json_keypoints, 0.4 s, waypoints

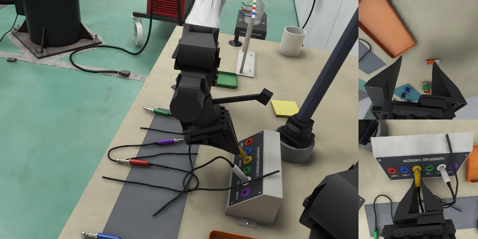R 196 -21 84, -24 36 -90, 66 74 12, 12. L 398 298 129, 1 1 -100, 1 100 1, 75. Camera 671 328 582, -52 -60 -61, -80 60 9
{"right": {"points": [225.3, -64.4, 192.1, 185.5, -33.1, 82.1, 206.4, -9.5, 85.8]}, "left": {"points": [397.1, 295.9, 249.1, 398.7, 345.0, 129.8, 398.0, 250.0, 128.5]}}

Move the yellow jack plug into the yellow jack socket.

{"right": {"points": [221.8, -60.8, 187.4, 185.6, -25.7, 78.0, 199.9, -9.5, 80.6]}, "left": {"points": [397.1, 295.8, 249.0, 398.7, 344.9, 129.7, 398.0, 249.9, 128.4]}}
